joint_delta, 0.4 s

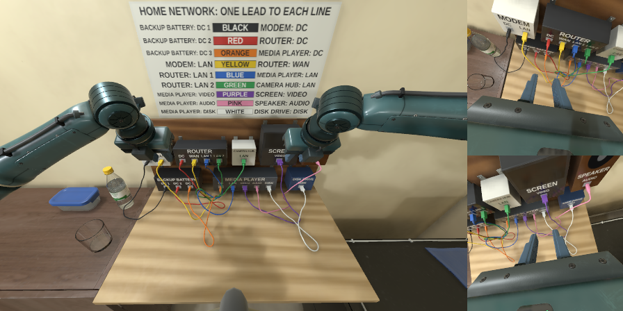R joints 115 48 -104 117 76 -75 72, 500 -175 323, 54 1 -84, 0 -100 -1, 30. L joints 77 48 -58 116 64 -100 59, 500 205 323, 51 1 -86, 1 -100 0, 30. Torso joints 494. Base. Head 0 34. Camera 118 0 590, 83 0 -56, 0 -100 0

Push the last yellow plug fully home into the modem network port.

done
